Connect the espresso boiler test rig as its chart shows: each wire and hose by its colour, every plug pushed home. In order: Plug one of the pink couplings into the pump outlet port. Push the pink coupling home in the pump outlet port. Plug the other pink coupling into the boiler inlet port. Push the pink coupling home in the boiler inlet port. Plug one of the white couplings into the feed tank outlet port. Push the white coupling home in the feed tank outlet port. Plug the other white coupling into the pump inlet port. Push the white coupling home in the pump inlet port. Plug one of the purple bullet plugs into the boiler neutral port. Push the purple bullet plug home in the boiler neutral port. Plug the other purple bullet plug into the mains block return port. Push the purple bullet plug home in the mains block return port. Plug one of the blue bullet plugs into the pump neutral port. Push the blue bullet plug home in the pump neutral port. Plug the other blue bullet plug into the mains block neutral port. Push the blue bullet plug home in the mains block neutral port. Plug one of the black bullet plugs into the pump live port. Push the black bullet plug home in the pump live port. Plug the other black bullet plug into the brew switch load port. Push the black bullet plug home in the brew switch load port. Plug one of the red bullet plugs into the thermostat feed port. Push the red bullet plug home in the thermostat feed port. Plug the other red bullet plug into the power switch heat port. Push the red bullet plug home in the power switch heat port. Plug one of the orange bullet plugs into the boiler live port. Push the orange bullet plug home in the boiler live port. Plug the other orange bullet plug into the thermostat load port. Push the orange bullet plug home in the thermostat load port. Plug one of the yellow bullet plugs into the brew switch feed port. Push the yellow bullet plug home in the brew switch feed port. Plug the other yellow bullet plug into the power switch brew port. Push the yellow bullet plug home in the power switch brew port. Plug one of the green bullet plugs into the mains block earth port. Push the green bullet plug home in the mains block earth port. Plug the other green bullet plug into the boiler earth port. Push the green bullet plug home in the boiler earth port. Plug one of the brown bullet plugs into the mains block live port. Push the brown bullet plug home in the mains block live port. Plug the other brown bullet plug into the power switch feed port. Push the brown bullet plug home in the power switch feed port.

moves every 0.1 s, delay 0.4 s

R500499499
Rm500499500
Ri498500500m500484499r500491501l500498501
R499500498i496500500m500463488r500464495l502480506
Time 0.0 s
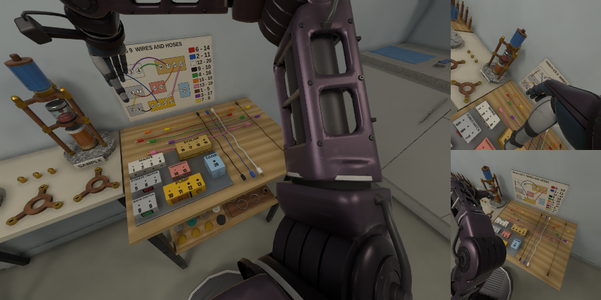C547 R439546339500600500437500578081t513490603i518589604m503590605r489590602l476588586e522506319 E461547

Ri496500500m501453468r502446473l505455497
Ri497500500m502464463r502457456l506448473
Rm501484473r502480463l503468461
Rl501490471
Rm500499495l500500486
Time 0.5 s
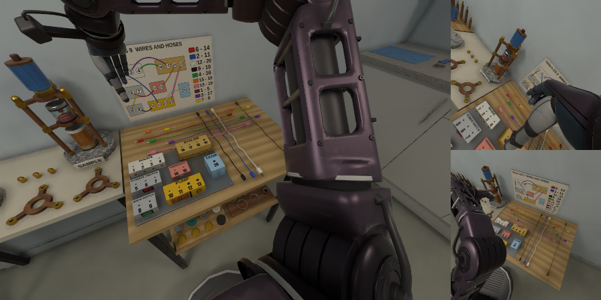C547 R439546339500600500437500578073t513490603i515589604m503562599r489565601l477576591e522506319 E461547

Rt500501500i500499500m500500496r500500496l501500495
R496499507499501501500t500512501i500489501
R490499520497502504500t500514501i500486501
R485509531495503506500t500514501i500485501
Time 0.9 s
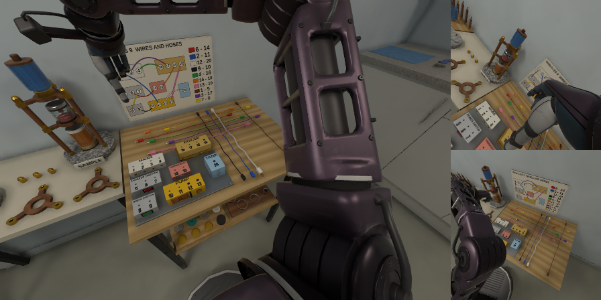C547 R439546339500600500437500578061t513489603i513589604m505537566r491533560l481533555e522506319 E461547

R484525534494503508500t500512500i500487500
R487541530494503509500t500513500i500487500
R490550523494504510500t500505500i500495500e502528517
R492555517494504511500t501515498i501487498m501500499r500501498l500500499e504528516
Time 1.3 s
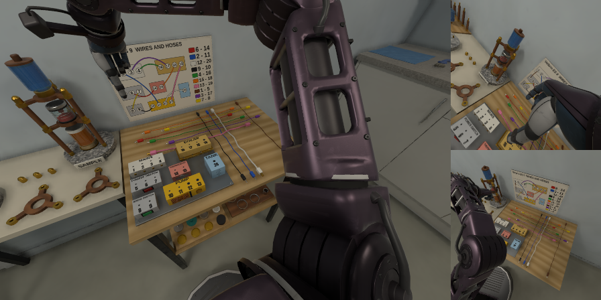C547 R437546343497600497438500579043t513501604i513577605m505537563r491533556l482533550e521507320 E461547

R494556514494504511500t500502500i500496500m501500500r500501499e504530515
R495558513493504511500t500503500e504533515
R496558512493505510500t500509498i500491498m500500499
R496558511494504510500t502527491i503474490m500500497r500500498l500501498
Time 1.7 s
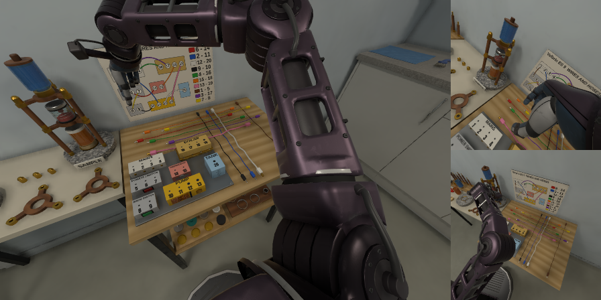C547 R432559353487599490441501581025t513513605i513564605m505536562r491533556l482533550e519517326 E461547

R496558510494504511500t500508499i500493499m499500500r500500499l501500500
R496557510494504511500t499490502i499512503r500500501l500500501e498536508
R496557510494504511500t499485504m500500502
R496553510495504510500
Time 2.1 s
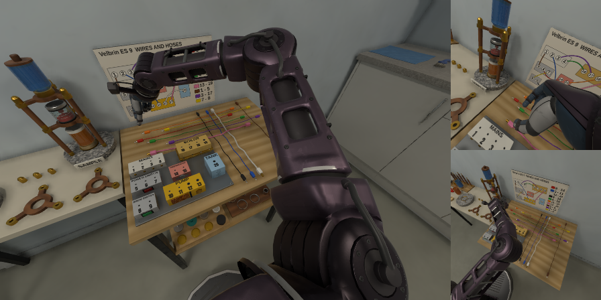C547 R429583359471594481447501585010t513523603i513554604m506536562r492534555l482533550e519529332 E461547

R496549510496504509500
R496541510497504508500
R496534509497503507500
R496528507498502505500
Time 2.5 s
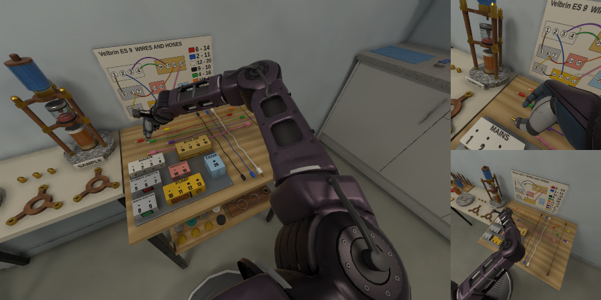C547 R427605363458587476451500587014t513521604i513558605m505536562r492534556l482533550e519543335 E461547

R497522505499501503500
R498515502
R500507500500501501500
hold
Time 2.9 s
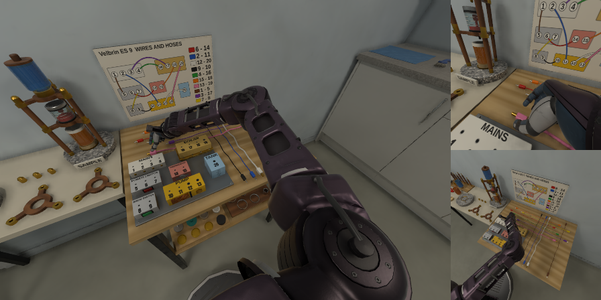C547 R425621367448581473454500589017t513518604i513560605m505536562r492534556l482533550e516557335 E461547

hold
hold
R500499499
hold
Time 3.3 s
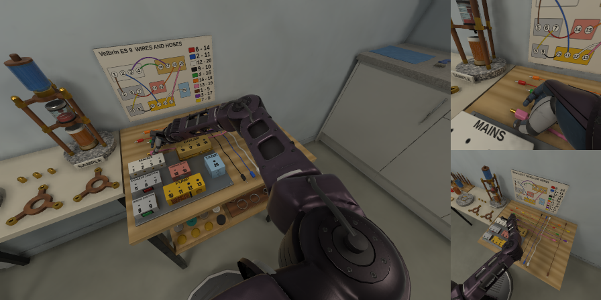C547 R425626368446580473455500589018t513518604i513560605m505536562r492534556l482533550e514562335 E461547

R499502501500503500500
R497507504500507500500
R497511504500508500500
R498513502500506500500
R499509500e497507498
Re498502499
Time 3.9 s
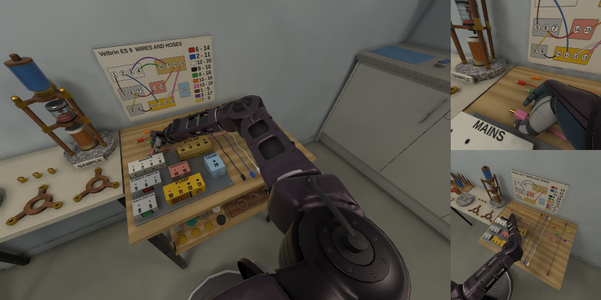C547 R425626369446580474456500590018t513518604i513560605m505536562r492534556l482533550e514563335 E461547

R500500499
R500500498
hold
Rt500505500i500496500
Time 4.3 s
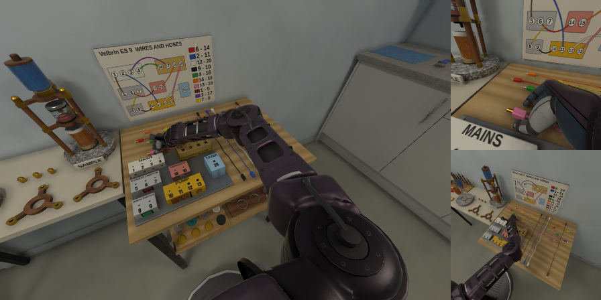C547 R424631370444580478464500593018t513518604i513560605m505536562r492534556l482533550e513568334 E461547

hold
Rt500505500i500496500
Rt500504500i500496500
Rt500504500i500496500
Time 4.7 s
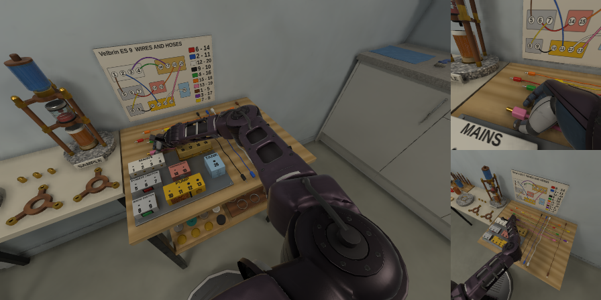C547 R424631370444580478464500593018t513518604i513560605m505536562r492534556l482533550e513568334 E461547

Rt500504500i500496500
Rt500504500i500495500
Rt500504500i501495500
Rt500501499i500498499
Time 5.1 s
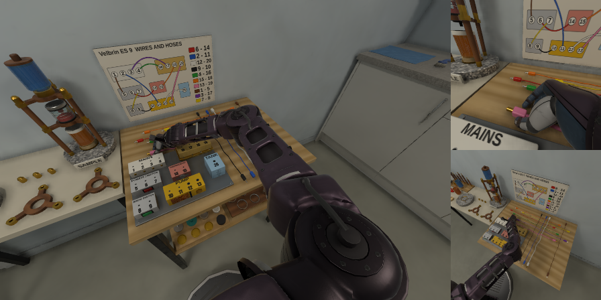C547 R424631370444580478464500593010t513524604i513556605m505536562r492534556l482533550e513568334 E461547

Rt500508497i501492497m500500499r500500499l501500499
Rt501515494i502486494m500500497r500500497l501500498
Rt502518494i503484494
Rm500500497l501500498
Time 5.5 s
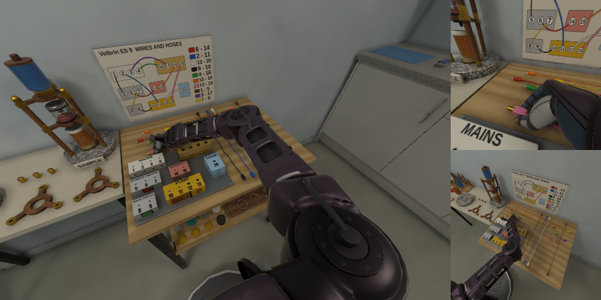C547 R424631370444580478464500593005t513527605i513552606m505536562r492534556l482533550e513568334 E461547

Rm500500497r500500498l500500498
Rr500500498
Rm500500497r500500498l500500498
hold
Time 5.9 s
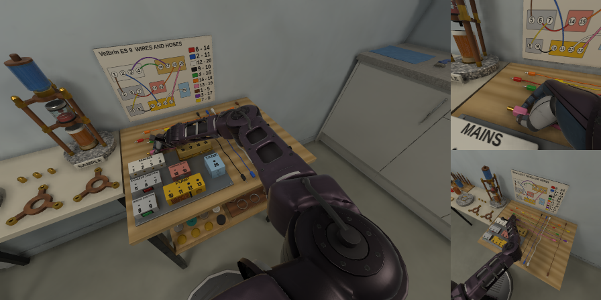C547 R424631370444580478464500593003t513528604i513551605m506537560r492534554l482533548e513568334 E461547

Rm500500497r500500498l500501498
hold
hold
Rm500501499r500501498l500501498
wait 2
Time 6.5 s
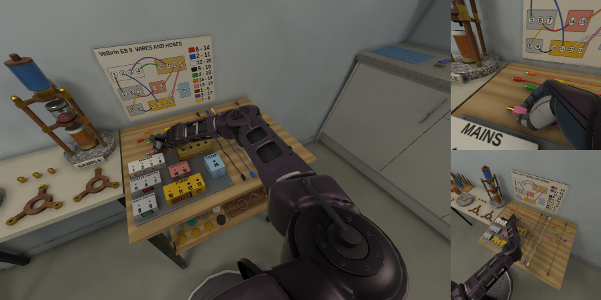C547 R424631370444580478464500593003t513529604i514551605m506537555r492534550l482534545e513568334 E461547

R500499498
Rm500500499r500501499
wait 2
R500490498
R500481498501499499500
R501475497502494495500
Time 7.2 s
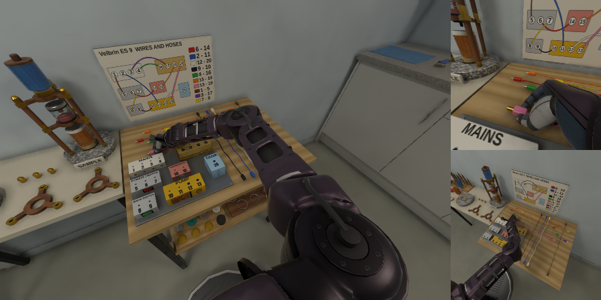C547 R424631370444580478464500593003t513529604i514551605m506538553r492535547l482535543e513568334 E461547

R502477496504488491500
R503478495506484489500e497472501
R504479494507483489500e502483501
R507481492507483489500t503516494r499501500e505489502
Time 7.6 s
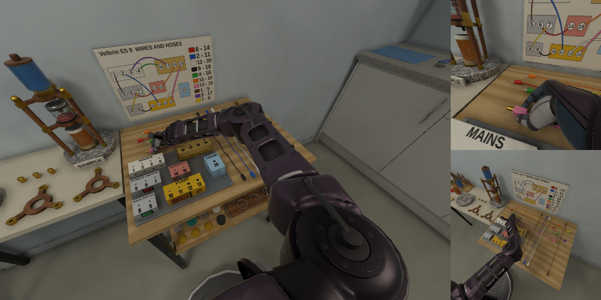C547 R424627370445580478463500593003t513529604i514551605m506538552r492536547l482535543e514566334 E461547

R508483490507482489500e508490501
R511486488508482489500e508489501
R512488487509483490500
R512490486510483491500
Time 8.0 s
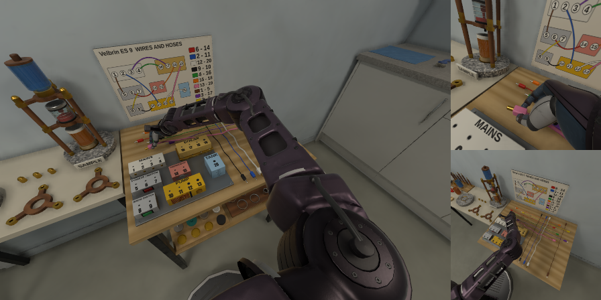C547 R426619368461589475445500584003t513529604i514551605m506538552r492536547l482535543e513556335 E461547

R513491486510483491500
R513492486510482492500
R513492485510483493500
R514493485511483493500
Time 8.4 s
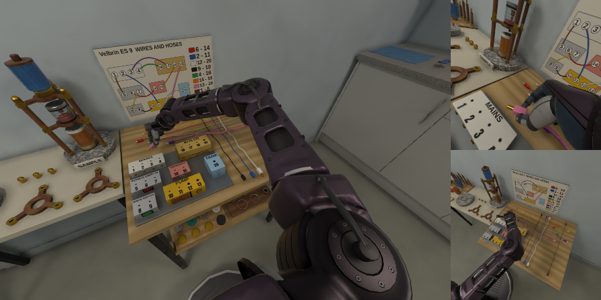C547 R430614364479595478428500569003t514529604i514551605m506538552r491536547l482535543e516552335 E461547

R514493485512483493500
R515494485512483494500
R514494484512483495500e513488499
R515495484512483496500e514489499
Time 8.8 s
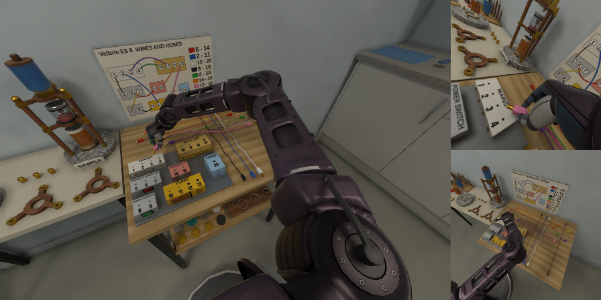C547 R436612360493599489414499551003t514529604i514551605m506538552r491536547l482535543e520548336 E461547

R514494484512483496500
R515495484512482497500
R516496484512483498500
R516496484513483499500
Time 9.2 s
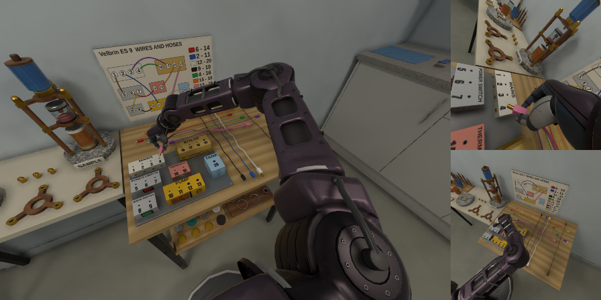C547 R442609355501600504405500530003t514529604i514551605m506538552r491536547l482535543e525544336 E461547

R516497485513483499500
R516497485513483500500
R517497485513483501500
R517498484513483501500
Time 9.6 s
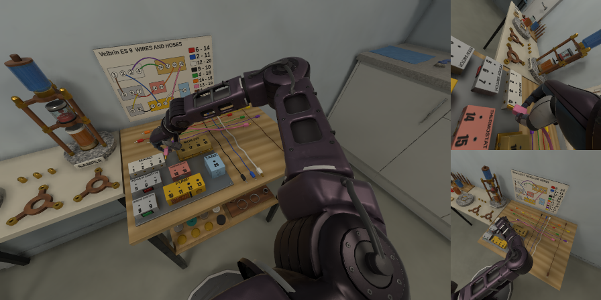C547 R447608351502598519401500510003t514529604i514551605m506538552r491536547l482535543e532542335 E461547

R516499484512483502500
R516499484512483503500
R517499485512483504500
R517499486512483504500e530512492
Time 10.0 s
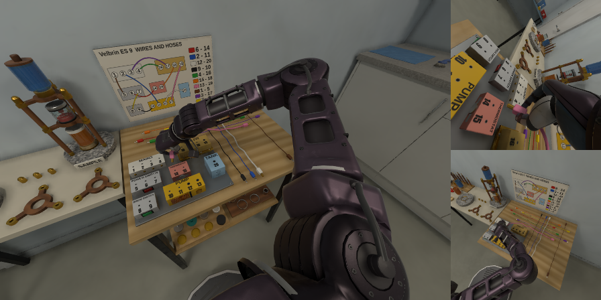C547 R454607345494592538401500485003t515529604i514551605m506538552r491536547l482535543e540542334 E461547

R518500486512483505500
R517501485511483506500
R517501486511483507500t500515494i502483493e531513487
R517501486511483507500e532515485
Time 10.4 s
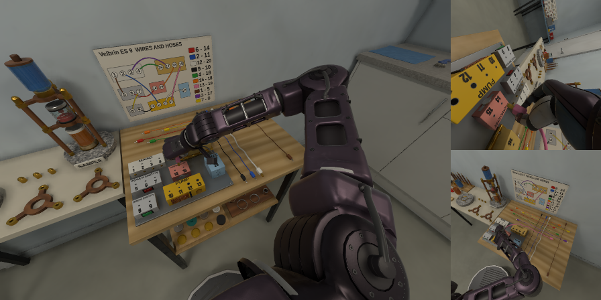C547 R460606340480585549407500463003t515529604i514551605m506538552r491536547l482535543e550544332 E461547

R517502487510483507500e530514484
R516503487509483507500e526509484
R515503488508484507500e522506484
R513503490507486507500e519506486
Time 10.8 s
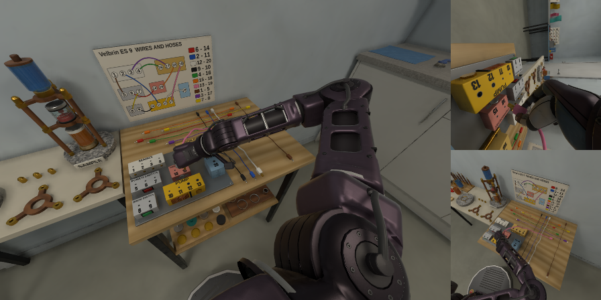C547 R465606336464576555416500445003t515529604i513551605m506538552r491536547l482535543e562549328 E461547

R510503491506488507500
R509504492506490506500
R508505493505491506500t499515495
R507508494504493504500
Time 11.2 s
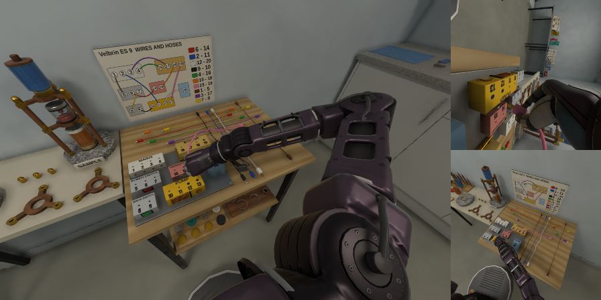C547 R472606331443563552432500426003t515529604i513551605m506538552r491536547l482535543e572553322 E461547

R504510495502496503500
R501508497501498501500
hold
R499500499
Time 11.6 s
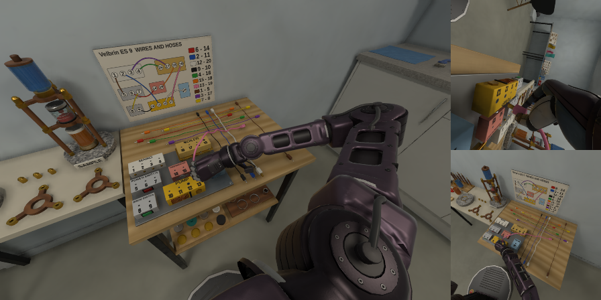C547 R476608328432555548442500418003t515529604i513551605m506538552r491536547l482535543e578557318 E461547

Rt499516494
hold
hold
R501503499
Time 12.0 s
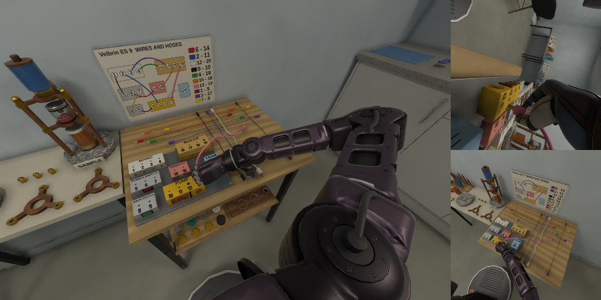C547 R476611327430553547444500417003t514528604i513551605m506538552r491536547l482535543e578559317 E461547

R502506500
R501507500
R500505500
R499504499
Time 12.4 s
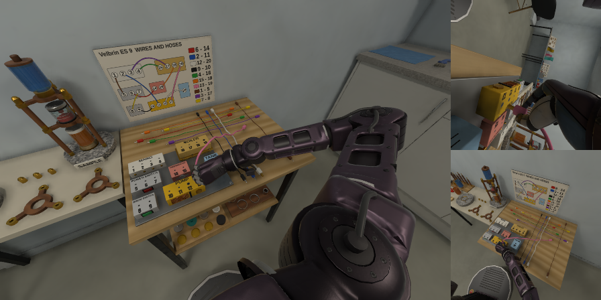C547 R476611327430553547444500417003t514528604i513551605m506538552r491536547l482535543e578558317 E461547

R499503499
R499503499
R499502499
hold
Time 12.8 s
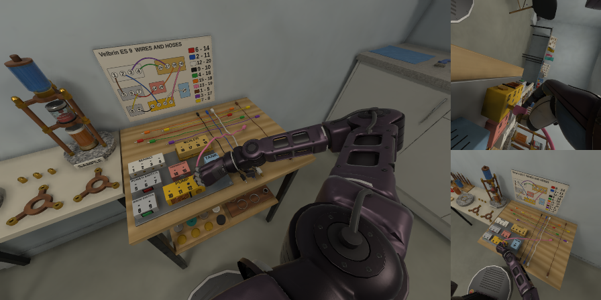C547 R477613327430553547444500417003t514528604i513551605m506538552r491536547l482535543e578559317 E461547

R499501499
hold
hold
hold
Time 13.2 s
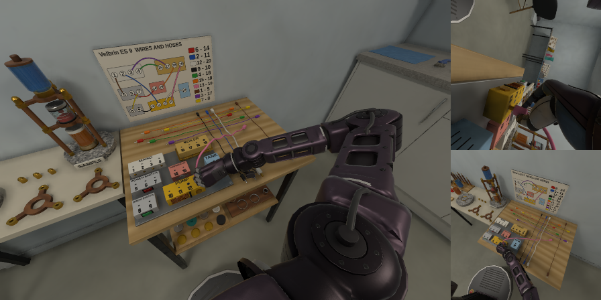C547 R477614327430553547444500417003t513528604i513551605m506538552r491536547l482535543e578560318 E461547

Rt502522491i504478490
R498502500t502524490i505477489e500505498
R497503500i505476488
R497505500t503524489
R497505500
R498505501
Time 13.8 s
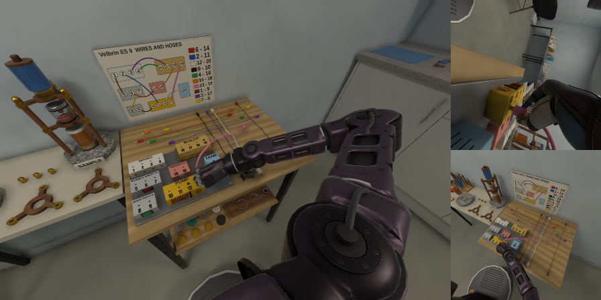C547 R477615327430553547444500417003t512529604i513551605m506538552r491536547l482535543e578560318 E461547

hold
R499503501
hold
hold
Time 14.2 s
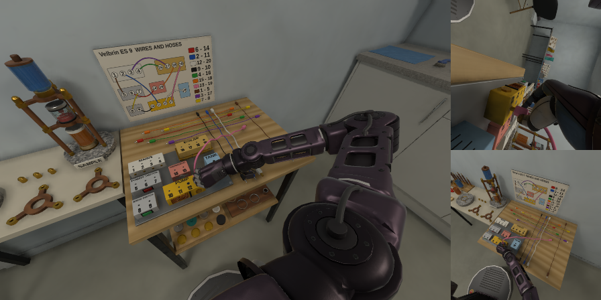C547 R476615327429553547444500417002t511529604i513550605m506538552r491536547l482535543e578561318 E461547

hold
R499501500t503513496i502487496
R499500499t500499500i500499500
R499499499t500498500i500502500
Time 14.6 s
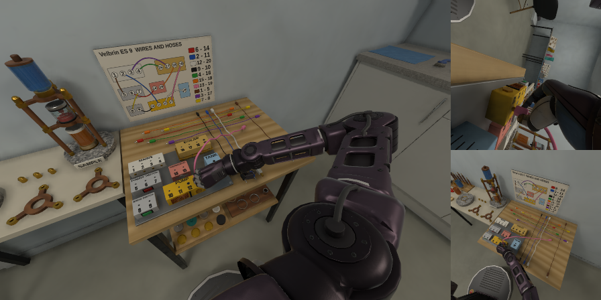C547 R476616328429553547444500417002t511529604i513551605m506538552r491536547l482535543e577562318 E461547

R499498499t500497500i500503500
R499497499
R499496498
R498491499i500499500
R497486500t502505500i500496500m500499510r501497508l501498507
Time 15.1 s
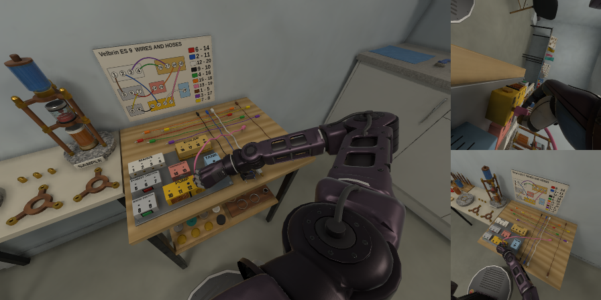C547 R477616327430553547444500417005t510528604i513552605m506538552r491536547l482535543e578561318 E461547

R497486500t502500500
R498489499i501496500
R498494499i501495500
Rl500500501
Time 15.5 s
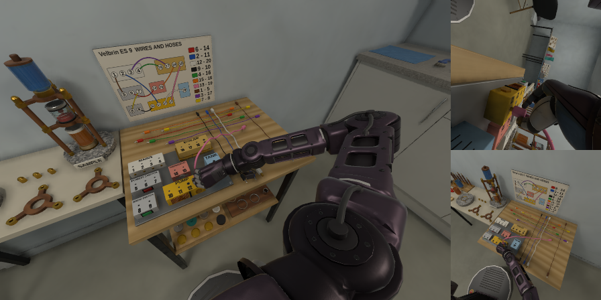C547 R477615327430553547444500417008t511525604i513554605m506538552r491536547l482535543e578561317 E461547

Ri500495500
Ri500495500
Ri500495500
Rt501507499i501494498
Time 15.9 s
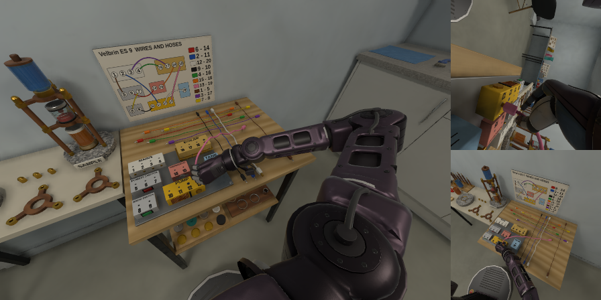C547 R476610327430553547444500417005t512526604i514549605m506537562r492533555l482533549e579559317 E461547

Rt500504501i501496499
Ri501496499
Rt500499500
Rt501508498i501492497
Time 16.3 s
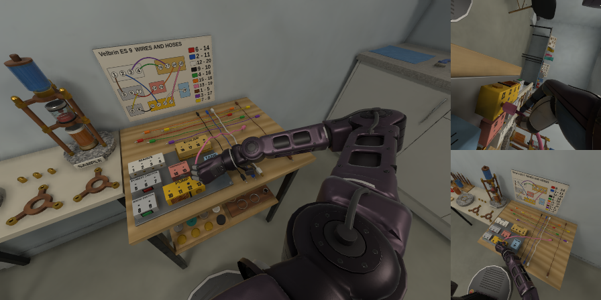C547 R476610327430553547444500417003t513525604i514545606m506537562r492533555l482533550e579559317 E461547

R498500500t502519493i503482492m500500498r500501498l500500498
R497500500t503528489i505474486m500500497r500500497
Rt504529487i506472484l501500498
Rm500500497r500500498l501500498
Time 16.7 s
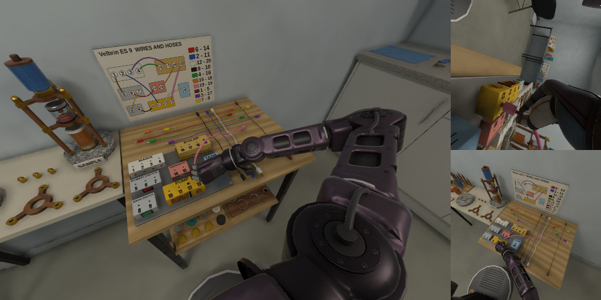C547 R476610327430553547444500417001t512527605i514543606m506537562r492533555l482533550e579559317 E461547

Rm500500497r500500498
Rr500500498l500500498
Rm500500497r500500498l500500498
R499501500r500500498
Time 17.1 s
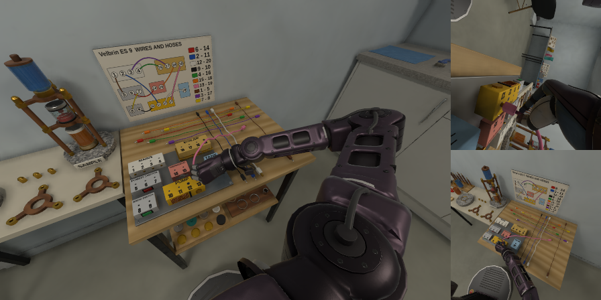C547 R476610327430553547444500417000t512528605i514543605m506537560r492534553l482533548e578559317 E461547

R499502499m500500498r500500498l500500498
R500504498m500500498r499501498l500501498
R500506497
R500507498m500501498
